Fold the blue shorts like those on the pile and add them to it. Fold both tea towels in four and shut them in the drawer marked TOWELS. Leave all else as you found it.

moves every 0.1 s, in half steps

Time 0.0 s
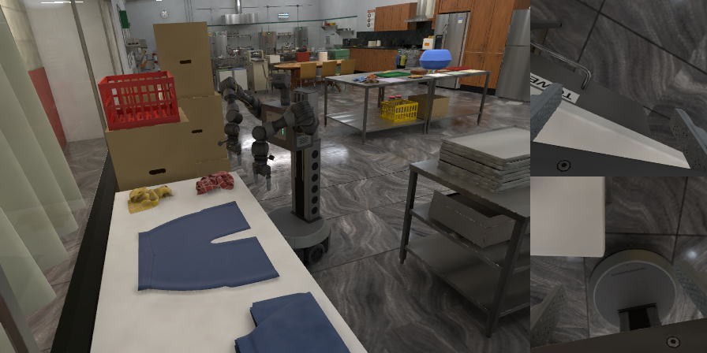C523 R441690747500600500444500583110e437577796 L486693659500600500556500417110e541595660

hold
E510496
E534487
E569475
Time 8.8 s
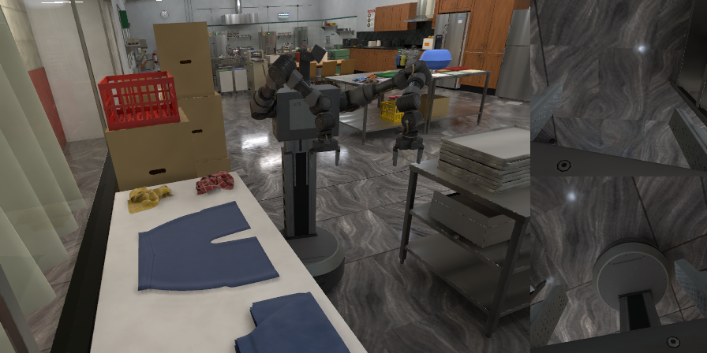C523 R563652616500600500401500486110e517540633 L661655618500600500599500514110e684557668

B579500500
B579500500
B580500499
B577500499
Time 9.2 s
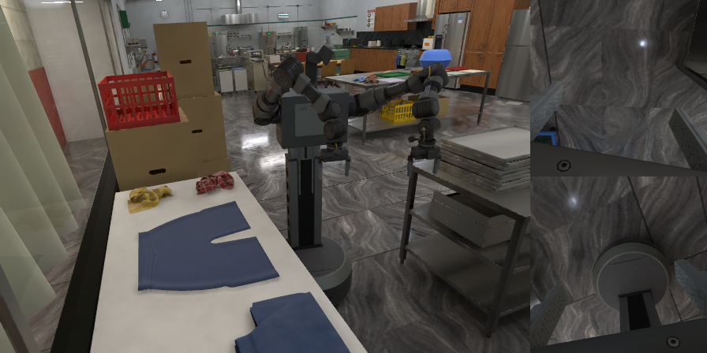C523 R568652584500600500401500486110e522540601 L666655585500600500599500514110e689557636

B578500499
B576500500
B575500500
B574500500
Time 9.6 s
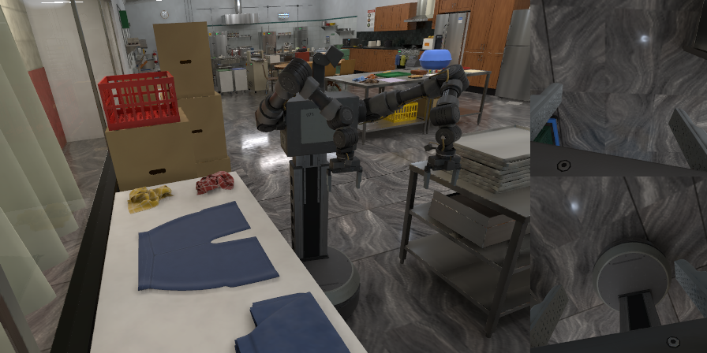C523 R572652553500600500401500486110e526540570 L670655554500600500599500514110e693557605

B571500499
B568500499
B565500499
B561500500
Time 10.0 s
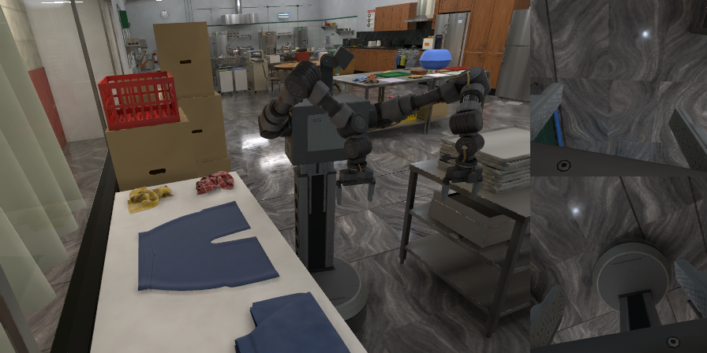C523 R576652525500600500401500486110e530540542 L674655526500600500599500514110e697557576

B557500500
B553500500
B548500500
B543500500
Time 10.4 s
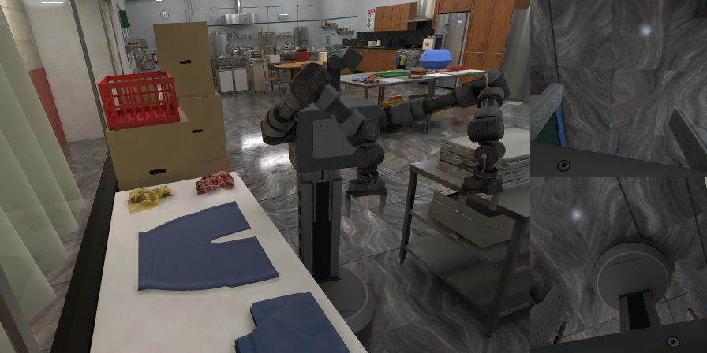C523 R579652503500600500401500486110e533540520 L677656504500600500599500514110e700557555

B538500500
B532500500
B527500500
B521500500
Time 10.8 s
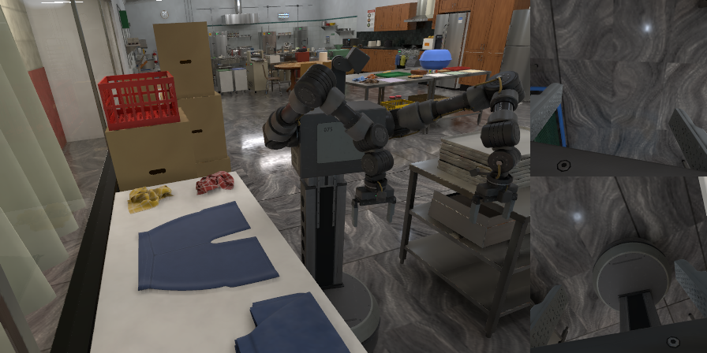C523 R581652489500600500401500486110e535540506 L679655490500600500599500514110e702557541

B515500499
B510500500
hold
hold
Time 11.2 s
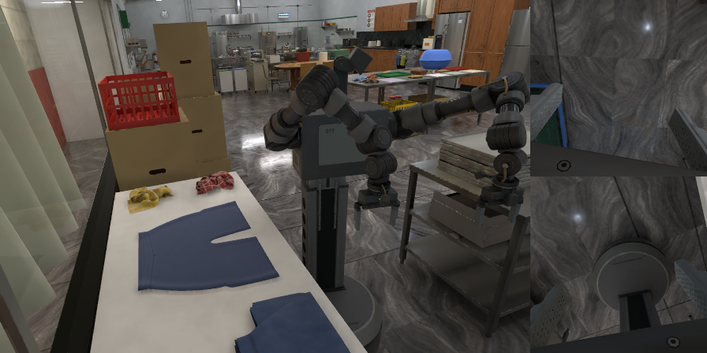C523 R581652484500600500401500486110e535540501 L680655485500600500599500514110e703557536

hold
hold
hold
hold
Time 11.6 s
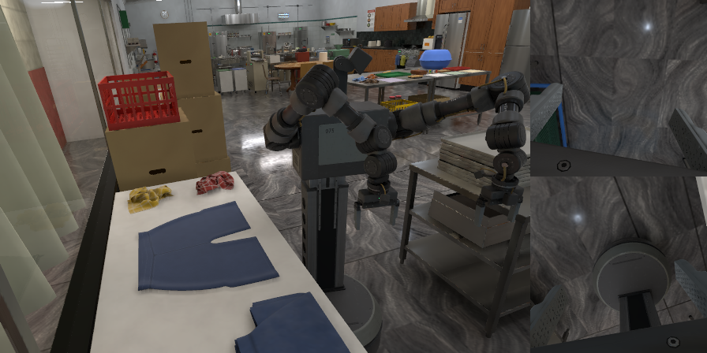C523 R581652485500600500401500486110e535540502 L680655486500600500599500514110e703557536

E499500
E486502
E464505
E434509
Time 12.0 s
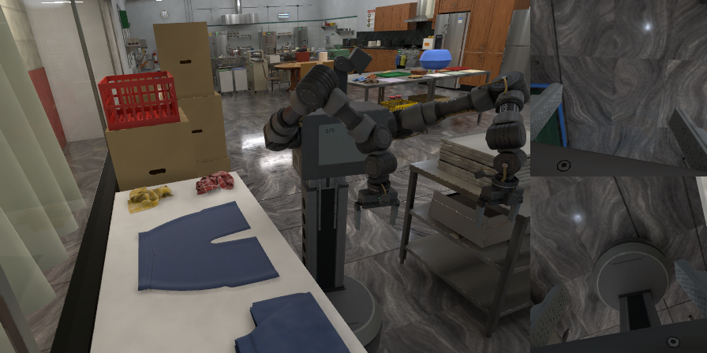C523 R581652485500600500401500486110e535540502 L680655486500600500599500514110e703557536

E403512
E375515
E353518
E337520
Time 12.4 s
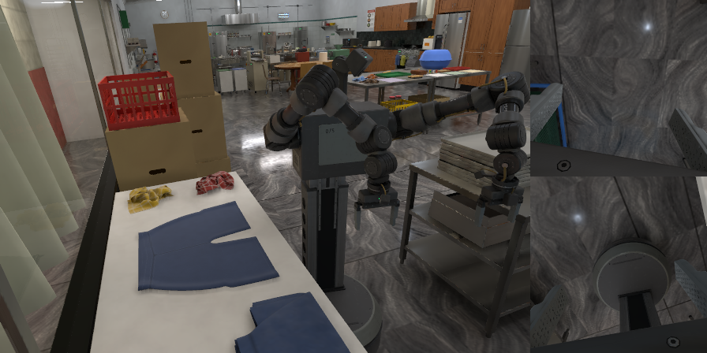C523 R581652485500600500401500486110e535540502 L680655486500600500599500514110e703557536

E327522
E326522
E330521
E342519
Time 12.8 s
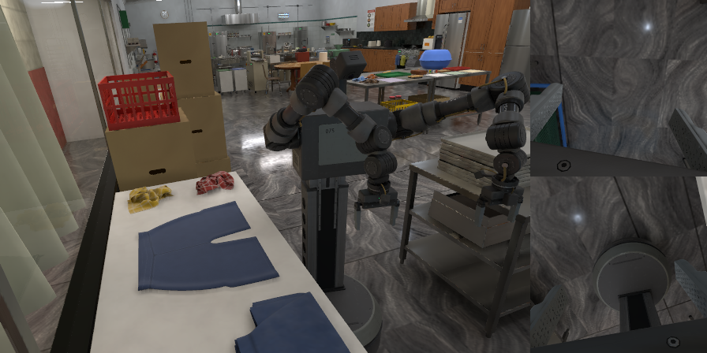C523 R581652485500600500401500486110e535540502 L680655486500600500599500514110e703557536

E361517
E386514
E416511
E449506
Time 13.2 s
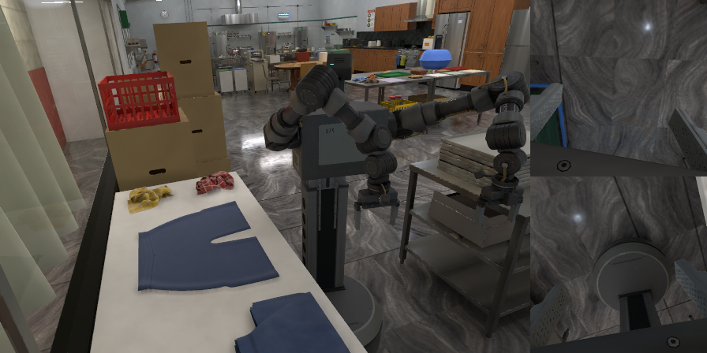C523 R581652485500600500401500486110e535540502 L680655486500600500599500514110e703557536

hold
hold
hold
hold
